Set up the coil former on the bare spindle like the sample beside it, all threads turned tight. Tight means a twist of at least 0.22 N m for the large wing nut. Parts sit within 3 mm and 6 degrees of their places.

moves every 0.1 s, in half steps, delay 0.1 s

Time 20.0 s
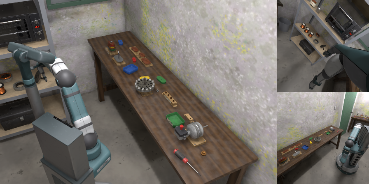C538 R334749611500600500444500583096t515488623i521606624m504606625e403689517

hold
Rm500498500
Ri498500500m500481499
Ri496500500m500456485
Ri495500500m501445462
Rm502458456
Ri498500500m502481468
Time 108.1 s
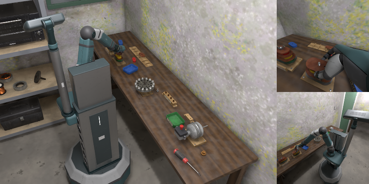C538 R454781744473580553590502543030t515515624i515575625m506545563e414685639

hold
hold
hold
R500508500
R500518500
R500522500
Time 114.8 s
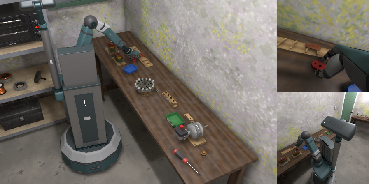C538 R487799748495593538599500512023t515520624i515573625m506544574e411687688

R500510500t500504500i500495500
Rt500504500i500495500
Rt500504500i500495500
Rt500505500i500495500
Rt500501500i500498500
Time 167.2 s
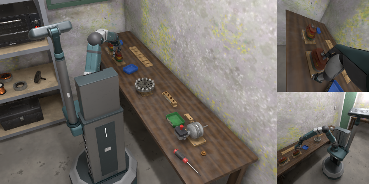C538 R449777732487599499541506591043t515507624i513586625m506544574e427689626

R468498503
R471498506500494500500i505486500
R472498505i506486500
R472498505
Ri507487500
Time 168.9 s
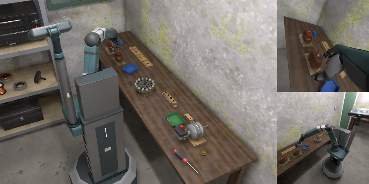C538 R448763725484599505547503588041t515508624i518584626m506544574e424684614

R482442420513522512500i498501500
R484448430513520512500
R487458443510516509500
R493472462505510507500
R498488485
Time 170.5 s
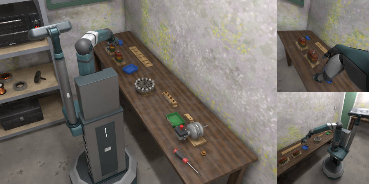C538 R444747704475594522564498577043t515507624i515587625m506544574e416680585

done
